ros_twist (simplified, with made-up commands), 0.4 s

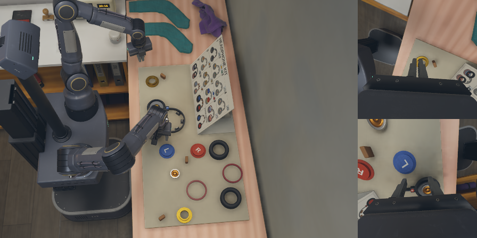R 424 -66 72, 0 -1 -100, -99 15 0, 57. L 361 329 143, 0 0 -100, 96 29 0, 4. Base. Camera 441 -787 1706, 4 44 -90, 100 -8 1

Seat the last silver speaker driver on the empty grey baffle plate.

right_twist: {linear: {x: 0.096, y: -0.256, z: -0.017}, angular: {x: 0.02, y: 0.00, z: -0.02}}
right_gripper: {position: 0.057}
left_twist: {linear: {x: 0.000, y: -0.001, z: 0.001}, angular: {x: 0.00, y: 0.00, z: 0.00}}
left_gripper: {position: 0.007}
cmd_vel: {linear: {x: 0.000, y: 0.000}, angular: {z: 0.000}}
